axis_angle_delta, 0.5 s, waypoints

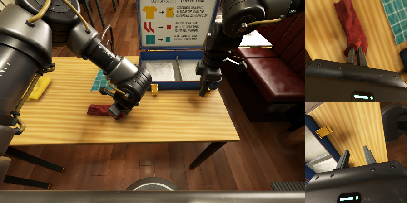R 491 -199 172, 0 0 -100, -99 16 1, 43. L 473 164 44, 32 38 -87, 81 -59 3, 8. Base. Head 0 52. Camera 125 0 558, 61 0 -79, 0 -100 0

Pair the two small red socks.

right position: 0.0 0.0 0.0
left position: -0.8 -1.6 -1.4; rotation: -0.27 -0.15 -0.95 0.1; gripper: 0.4
base: 0.0 0.0 0.0
